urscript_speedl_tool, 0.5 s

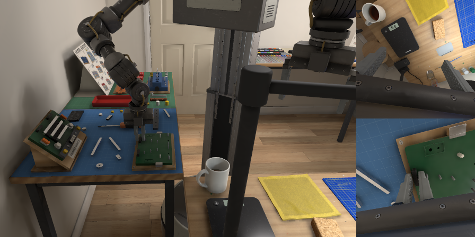R -144 552 874, 0 100 0, 100 0 6, 13. L 298 227 525, 0 100 0, 81 0 -59, 110. Camera 590, 1 47 88, 100 -2 0

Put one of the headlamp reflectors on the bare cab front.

speedl(in_tool([-0.056, -0.056, -0.054, 0.00, 0.00, 0.12]), a=5) # right
rq_move(224) # right
speedl(in_tool([0.000, 0.000, 0.000, 0.00, 0.00, 0.00]), a=5) # left
rq_move(0) # left
